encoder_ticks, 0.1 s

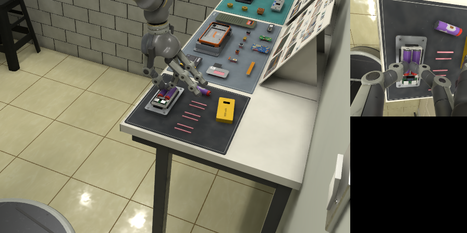R joints -21 94 -77 101 74 83 -28, 540 -313 53, 4 -15 -99, 20 -97 15, 0, tips 0 -11 176, 30 115 165, 0 9 178, -30 116 164. Torso joints 863. Camera -306 -854 751, 67 39 -63, 55 -83 7
1810,3120,1169,3201,2894,2987,1733,0,0,-11,176,30,115,165,0,9,178,-30,116,164,863

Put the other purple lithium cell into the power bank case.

1875,3094,1170,3182,2917,3010,1648,5,0,-18,176,30,119,162,0,17,178,-30,120,161,865
